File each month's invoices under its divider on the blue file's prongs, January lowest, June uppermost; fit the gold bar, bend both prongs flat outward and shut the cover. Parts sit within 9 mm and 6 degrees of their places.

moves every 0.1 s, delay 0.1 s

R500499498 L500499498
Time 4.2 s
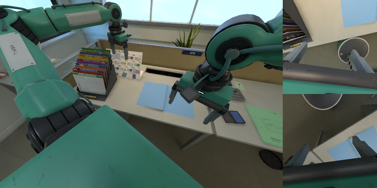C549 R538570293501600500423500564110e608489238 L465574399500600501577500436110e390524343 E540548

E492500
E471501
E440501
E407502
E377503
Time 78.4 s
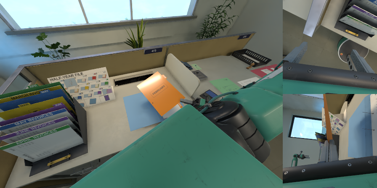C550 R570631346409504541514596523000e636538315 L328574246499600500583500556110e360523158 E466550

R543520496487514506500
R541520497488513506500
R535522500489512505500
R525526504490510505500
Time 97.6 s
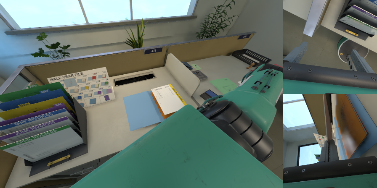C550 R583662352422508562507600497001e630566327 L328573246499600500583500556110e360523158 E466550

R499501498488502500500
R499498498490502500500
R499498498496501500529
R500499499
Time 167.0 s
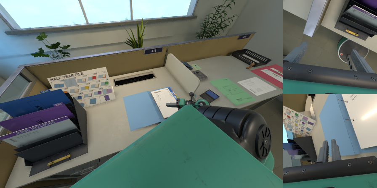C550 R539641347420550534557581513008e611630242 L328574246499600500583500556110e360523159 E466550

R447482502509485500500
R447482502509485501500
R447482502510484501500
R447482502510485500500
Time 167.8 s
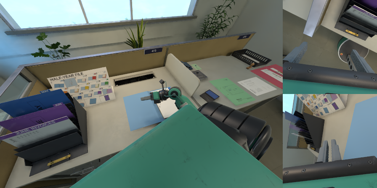C550 R493627348411545509542571557008e601641285 L328574246499600500583500556110e360523158 E466550

R448482501509485500500e462507556
R448482502509485500500e456505553
R447482502510485500500e453502551
R447482501510485501500e451498549
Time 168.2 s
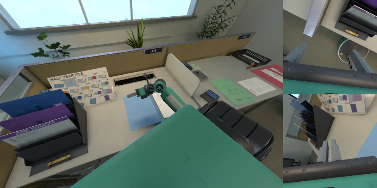C550 R471619349411544496527562574008e584643307 L328574246499600500583500556110e360523158 E466550

R448482501510485501500e449495546
R448482502509484500500e447491542
R448482502509484500500e444487539
R448482502510485500500e444485535
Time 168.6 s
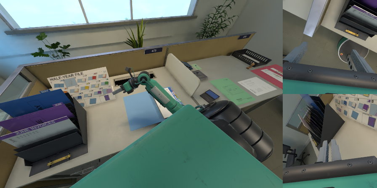C550 R449612349413546482509550586008e562639325 L328574246499600500583500556110e361523158 E466550

R448483501510485501500e444482531
R449482501509485501500e444479528
R449482502509485500500e444475525
R449482502510485500500e443471522
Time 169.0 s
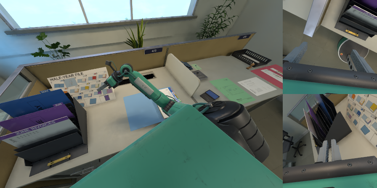C550 R424605350419550469487536592008e540630337 L328574246499600500583500556110e361523158 E466550

R449483502510485501500e444468518
R449485501509485501500e446468514
R451490499508487500500e449469509
R457506494506491500500e459481499
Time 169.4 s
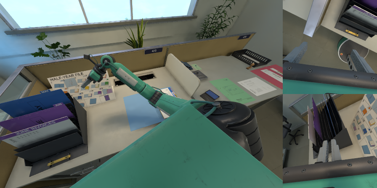C550 R405599351426554460469525592008e518617343 L328574246499600500583500556110e361524158 E466550

R465521490503496500500
R480519492501499501500
hold
R502500500
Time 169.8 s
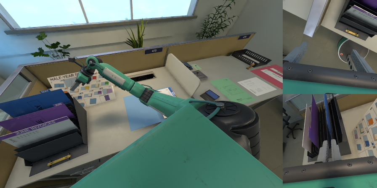C550 R393605349429556458463521591008e511616341 L328574246499600500583500556110e361523158 E466550

R502499500500500500500
hold
R501499499
hold
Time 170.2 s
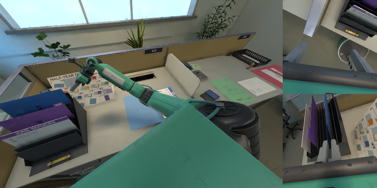C550 R393605349429556458463521591008e511616341 L328573246499600500583500556110e361523158 E466550

hold
hold
R503498500
hold
R503498499
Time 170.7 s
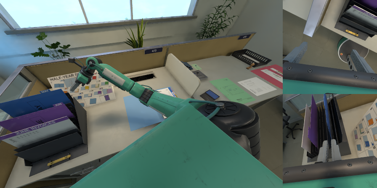C550 R393605349429556458463521591008e511616341 L328574246499600500583500556110e361523158 E466550

R502498499
hold
R498500499
R489504495
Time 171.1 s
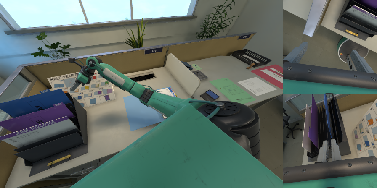C550 R394605348429556458463521591008e511616341 L328574246499600500583500556110e361523158 E466550

R481506491
R479506489
R481506489
R482506490
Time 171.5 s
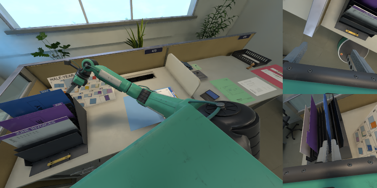C550 R386608345429556458463521591008e505615338 L328574246499600500583500556110e361523158 E466550

R485505491
R492502494
hold
hold
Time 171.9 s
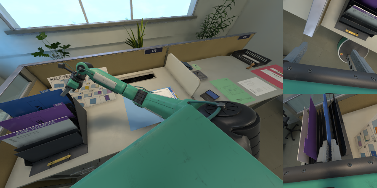C550 R380610342429556458463521591008e502614337 L328574246499600500583500556110e361523158 E466550

R502498500500500500492
hold
hold
hold
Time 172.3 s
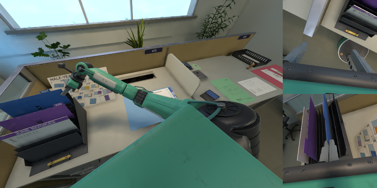C550 R380610342429556458463521591000e502614337 L328574246499600500583500556110e361523158 E466550

hold
hold
R500476504e491488503
R498453509e484475508
R496440511
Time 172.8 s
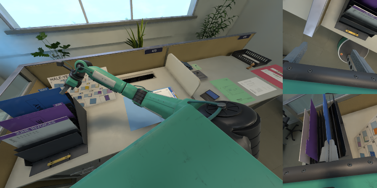C550 R380600344429556458463521591000e499609338 L328574246499600500583500556110e361523158 E466550

R497442511
R504444514500500501500
R512448516
R522452520
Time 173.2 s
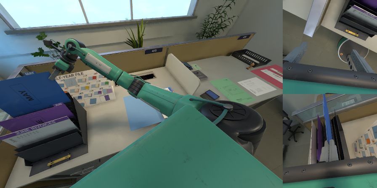C550 R382575351429556458463521591000e495595345 L329574246499600500583500556110e361524158 E466550

R530455522e507479515
R534457523e509480515
R534458523e510479515
R534459522
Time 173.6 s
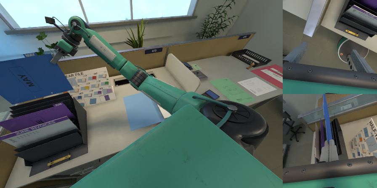C550 R393560359428556458463521591000e499587352 L328574246499600500583500556110e361524157 E466550

R536463520499501501500
R541478514496504502500
R546496507493507503500
R550511501490510504500e538544500
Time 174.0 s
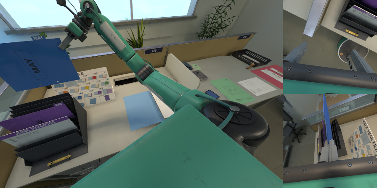C550 R409550365425552460468525591000e510587357 L328574245499600500583500556110e361524157 E466550

R552518498489511505500e541551494
R553522497489512505500e545553489
R553522497489512505500
R553522496488512505500
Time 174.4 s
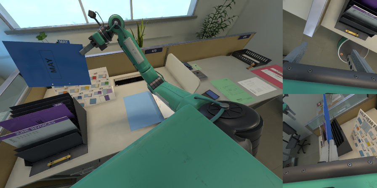C550 R430559364415541467482537591000e529608353 L328574245499600500583500556110e361524157 E466550

R553522496488511505500
R553522497488511505500e546541473
R553522498489512505500e545539468
R553522498489512505500e545536464
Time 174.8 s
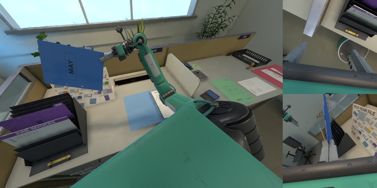C550 R452568363408530476494550586000e549626342 L328574245499600500583500556110e361524157 E466550

R553522497488512505500e545533460
R554523497488512505500e543531456
R554523498489512505500
R554523498489512505500
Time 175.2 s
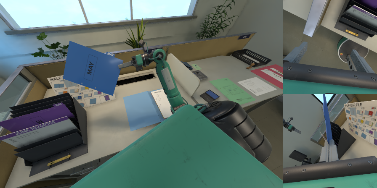C550 R476578362402519491505565576000e567638325 L328573246499600500583500556110e361524158 E466550

R554523498488511506500
R554523498488512506500e526520443
R554523498489512505500e521517442
R554524498489512505500e518513442
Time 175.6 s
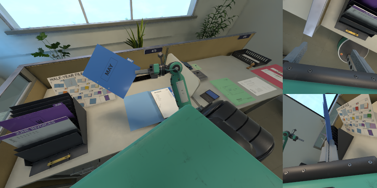C550 R495586362401512503511576564000e579646301 L328573246499600500583500556110e360523158 E466550

R554524498489512505500e514509442
R555524498488512505500e510507444
R555524498488512505500
R555524498489512505500
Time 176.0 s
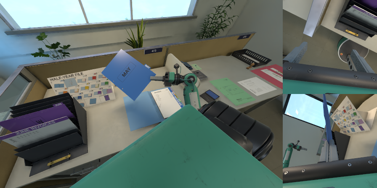C550 R518596361402507518515586549000e585650278 L328574246499600500583500556110e360523158 E466550

R555524499489512505500
R555525499489513505500
R556525498488513505500e499497461
R556525497488512505500
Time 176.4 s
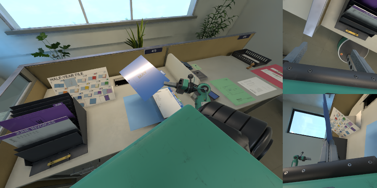C550 R540606361406504534516594532000e586649260 L328574246499600500583500556110e360523158 E466550

R556525498489512505500
R556525498489513506500
R556525498489513506500
R555526497489512505500e502494481
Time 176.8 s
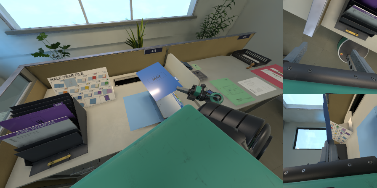C550 R563616360413504550512598514000e587646248 L328574246499600500583500556110e360523159 E466550

R553527497489511504500e502495484
R546532495491510504500
R537537492493508503500
R525543489496505502500
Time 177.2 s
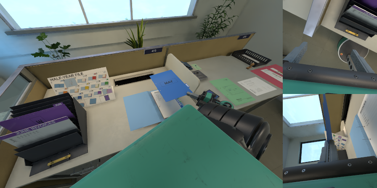C550 R583631358421507561508600498000e587645242 L328574246499600500583500556110e360523159 E466550

R517548487498503501500
R510553486e485504493
R506552486e485504495
R503533491e491503498
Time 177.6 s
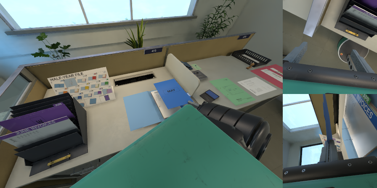C550 R586650353422507563507600497000e581646239 L328574246499600500583500556110e360523159 E466550

R501512496
hold
hold
hold
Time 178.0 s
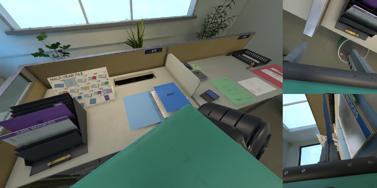C550 R586653352422507563507600497000e580646238 L328574246499600500583500556110e360523159 E466550

hold
hold
R501500500
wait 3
R495503502500497501500
R490508504500495501500
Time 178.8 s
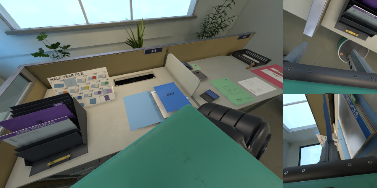C550 R585654353421507561507600497000e581646239 L328574246499600500583500556110e360523159 E466550

R492511503
R498511501
R501511499
R501510499
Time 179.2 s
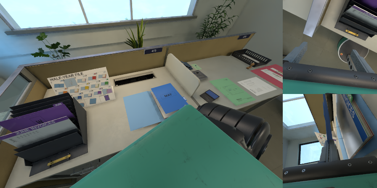C550 R583658354420507559507600497000e581647241 L328574246499600500583500556110e360523159 E466550

R501511499
R500510499499500500500
R498506495494502500500
R496501492490504500500
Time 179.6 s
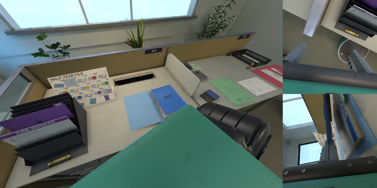C550 R583662353420509560507600493000e580646240 L328574246499600500583500556110e360523159 E466550

R497498493492504501500
R499499497497502501530
hold
R501500500
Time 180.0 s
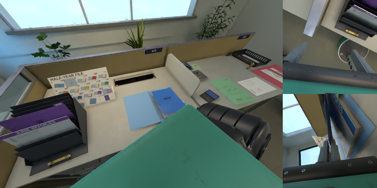C550 R582662352422513562506599486027e579646237 L328574246499600500583500556110e360523159 E466550

hold
R501500499499500499500
R501503500495499493500e505497498
R501506500492499487500
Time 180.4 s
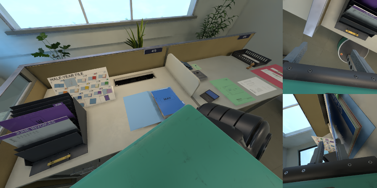C550 R582663352423518561510598483030e580645236 L328574246499600500583500556110e360523159 E466550

R501507500491499484500
R501508499490499484500
R501507499489498484500
R502507499490499484500
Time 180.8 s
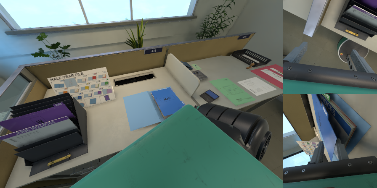C550 R581666352429544555532590470030e587641234 L328574246499600500583500556110e360523159 E466550

R502507499490499483500
R503506498490499484500e516492502
R508503494494499490500e511494499
R514500489
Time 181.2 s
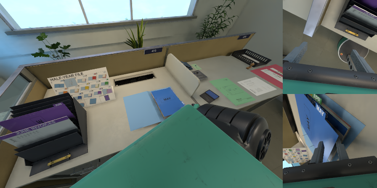C550 R583669351440564547550577460030e594638234 L328574246499600500583500556110e360523159 E466550

R517493487
R517485487
R516475488
R513470490
